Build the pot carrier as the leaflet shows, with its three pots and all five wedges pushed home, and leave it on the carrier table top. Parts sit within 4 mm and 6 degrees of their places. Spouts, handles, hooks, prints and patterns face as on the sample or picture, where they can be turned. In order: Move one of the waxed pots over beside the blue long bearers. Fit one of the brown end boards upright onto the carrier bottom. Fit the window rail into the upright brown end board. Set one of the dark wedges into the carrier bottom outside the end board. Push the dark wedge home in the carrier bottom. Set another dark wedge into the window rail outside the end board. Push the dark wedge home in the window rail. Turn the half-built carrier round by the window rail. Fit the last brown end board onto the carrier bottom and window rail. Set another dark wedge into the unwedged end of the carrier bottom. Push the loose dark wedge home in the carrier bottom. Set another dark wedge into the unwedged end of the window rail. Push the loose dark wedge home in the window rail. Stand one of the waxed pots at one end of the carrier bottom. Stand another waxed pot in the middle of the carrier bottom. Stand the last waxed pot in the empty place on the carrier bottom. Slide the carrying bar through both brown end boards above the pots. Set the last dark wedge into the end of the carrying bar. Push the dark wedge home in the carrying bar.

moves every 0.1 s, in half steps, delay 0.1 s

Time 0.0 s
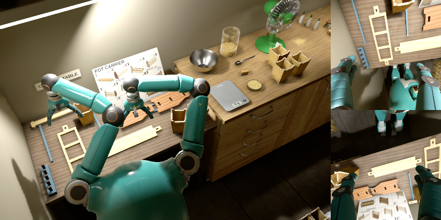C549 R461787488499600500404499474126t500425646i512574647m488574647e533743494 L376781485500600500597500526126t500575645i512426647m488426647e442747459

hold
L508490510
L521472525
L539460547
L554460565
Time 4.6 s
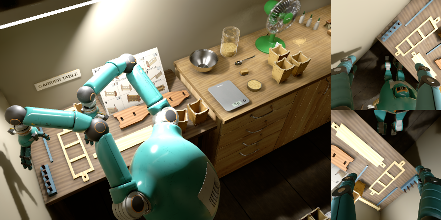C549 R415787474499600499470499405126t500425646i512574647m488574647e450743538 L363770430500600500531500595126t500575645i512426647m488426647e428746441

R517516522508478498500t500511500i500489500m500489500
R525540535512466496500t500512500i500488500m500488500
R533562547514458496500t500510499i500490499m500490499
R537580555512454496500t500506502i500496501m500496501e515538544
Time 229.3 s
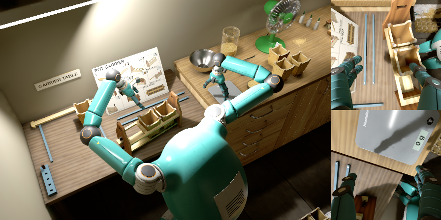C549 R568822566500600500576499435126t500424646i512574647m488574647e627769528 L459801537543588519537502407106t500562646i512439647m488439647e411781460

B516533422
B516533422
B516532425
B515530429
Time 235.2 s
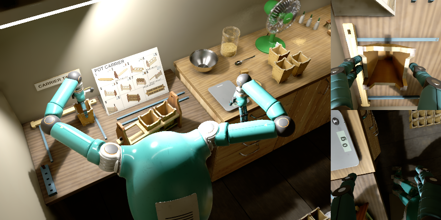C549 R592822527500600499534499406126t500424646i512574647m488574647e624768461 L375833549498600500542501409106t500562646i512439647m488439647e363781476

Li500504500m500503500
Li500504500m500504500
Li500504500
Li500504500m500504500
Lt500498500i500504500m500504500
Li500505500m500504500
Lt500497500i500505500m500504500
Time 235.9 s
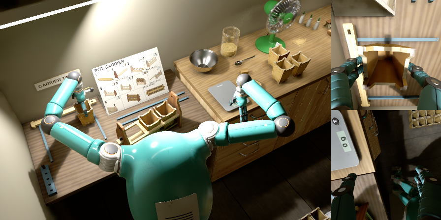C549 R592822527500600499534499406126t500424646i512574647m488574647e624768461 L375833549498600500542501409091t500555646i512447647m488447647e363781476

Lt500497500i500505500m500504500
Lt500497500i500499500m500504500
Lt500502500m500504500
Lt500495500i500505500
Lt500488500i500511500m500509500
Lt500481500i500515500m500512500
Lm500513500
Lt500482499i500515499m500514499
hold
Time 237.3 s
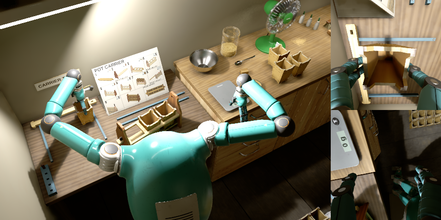C549 R591822527500600499534499406126t500424646i512574647m488574647e624768461 L375828549498600500542501409083t500551645i512451646m488451647e363780476

L538426485500498500500
L563430474
L577436470500496498500
L581444468498494496500
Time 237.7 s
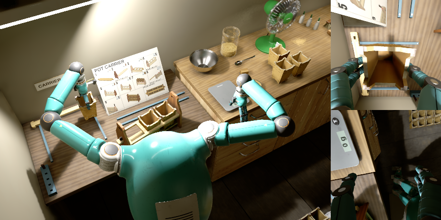C549 R592822527500600499534499406126t500424646i512574647m488574647e624768461 L385813544499600501543501410083t500551645i512451646m488451647e364775476

L585450468498494498500e512474508
L587452468498492498500e516466510
L589454466498492498500e518460508
L589456466498492496500e520464511
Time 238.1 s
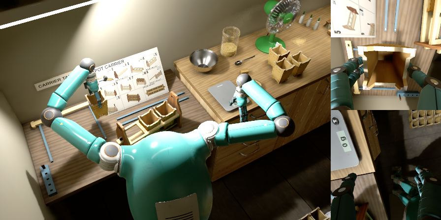C549 R591822527500600499534499406126t500424646i512574647m488574647e624769461 L404802537500600500548500413083t500551645i512451646m488451647e367769477

L589460466498490496500e522468515
L587460466498490498500
L587460464500490500500
L589462460500490500500
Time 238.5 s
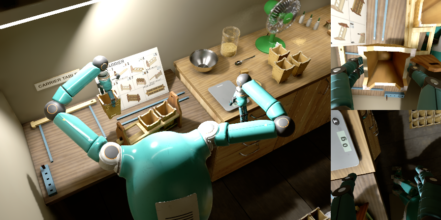C549 R592822527500600499534499406126t500424646i512574647m488574647e624769461 L424793529502600499554498416083t500551645i512451646m488451647e372762480

L587464454500490498500
L583468450500490500500
L577478440500492502500
L568488430500496502500
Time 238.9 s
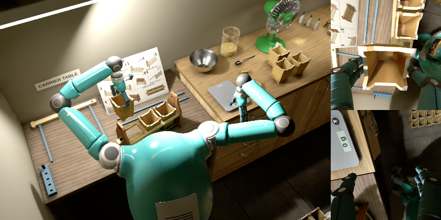C549 R592822527500600499534499406126t500424646i512574647m488574647e624769461 L442786519502600500560498420083t500551645i512451646m488451647e379755485

L548508431500500502500
L526528439500502502500e502488490
L511540460
L504544482500500500500
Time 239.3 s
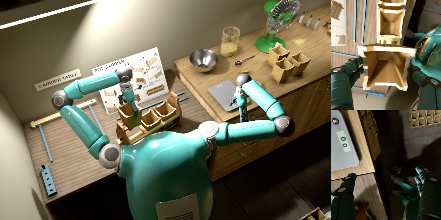C549 R592822527500600499534499406126t500424646i512574647m488574647e624769461 L451790504500600500560500420083t500551645i512451646m488451647e382750485

L500538496
L500528500
L500516500
hold
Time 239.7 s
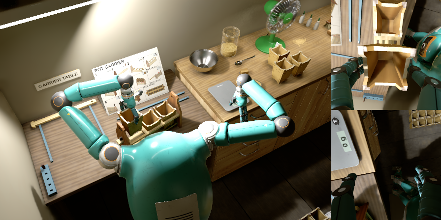C549 R592822527500600499534499406126t500424646i512574647m488574647e624769461 L452797503500600500561500420083t500551645i512451646m488451647e381752485

hold
hold
L504510500500502498500
L508522498502502498500
L506538498
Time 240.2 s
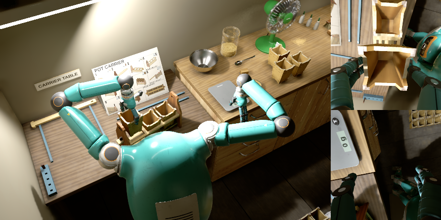C549 R592822527500600499534499406126t500424646i512574647m488574647e624769461 L452798503501600500560500420083t500551645i512451646m488451647e380753485

L502548500
L500556500
L500556500
L500554500
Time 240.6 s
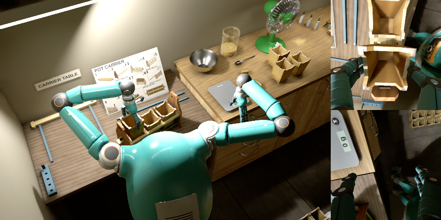C549 R592822527500600499534499406126t500424646i512574647m488574647e624769461 L453809503501600501560500420083t500551645i512451646m488451647e380757488

L500550500
L500542500
L500532500
L500524500
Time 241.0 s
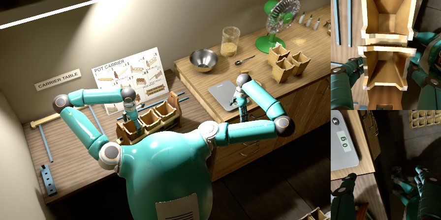C549 R592822527500600499534499406126t500424646i512574647m488574647e624769461 L453820503501600501560500420083t500551645i512451646m488451647e379762490

L500516500e500500500
L500506500
hold
hold
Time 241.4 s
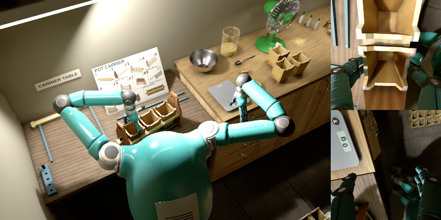C549 R592822527500600499534499406126t500424646i512574647m488574647e624769461 L453823503501600501560500420083t500551645i512451646m488451646e379763490

L500502500t500487500i500512500m500511500
Lt500496500i500504500m500504500
Lt500501500i500499500m500499500
Lt500502500i500498500m500498500
Lt500503500i500497500m500497500
Lt500504500i500496500m500496500
Lt500509500i500491500m500491500
hold
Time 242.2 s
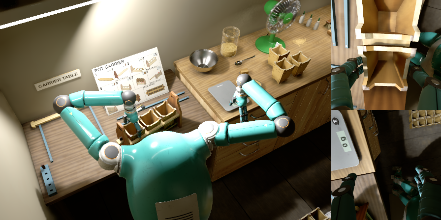C549 R592822527500600499534499406126t500424646i512574647m488574647e624769461 L453824503501600501560500420091t500555645i512447646m488447646e379763490

Lt500505500
hold
hold
hold
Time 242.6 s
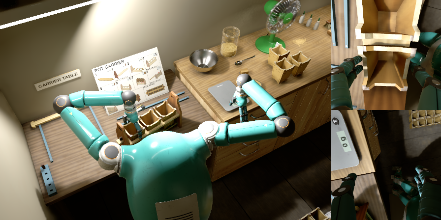C549 R592822527500600499534499406126t500424646i512574647m488574647e624769461 L453824503501600501560500420105t500562645i512440646m488440647e379763491

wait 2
L500496500
L498476500
L498454500
L500444500
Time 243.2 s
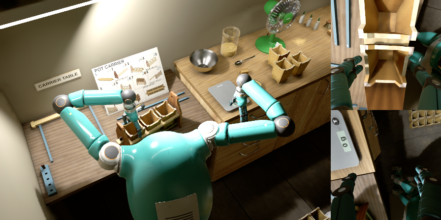C549 R592822527500600499534499406126t500424646i512574647m488574647e624769461 L453820503501600501560500420105t500562645i512439646m488440646e379762490

L500448500
L500470500
L500490500
hold
